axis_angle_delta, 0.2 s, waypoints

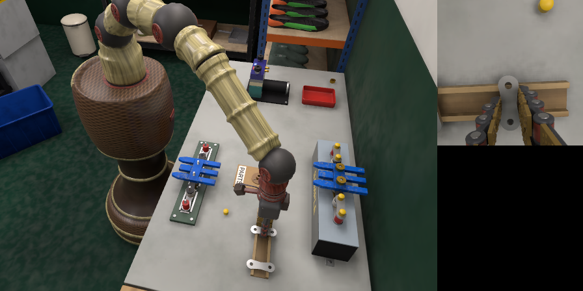R 622 -519 833, 0 0 -100, 3 100 0, 21. Base. Camera 562 -970 1623, -11 69 -72, 99 16 0

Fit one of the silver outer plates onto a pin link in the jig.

position: -0.1 0.1 1.4; rotation: 0.08 0.09 0.99 1.0; gripper: 0.0
base: 0.0 0.0 0.0
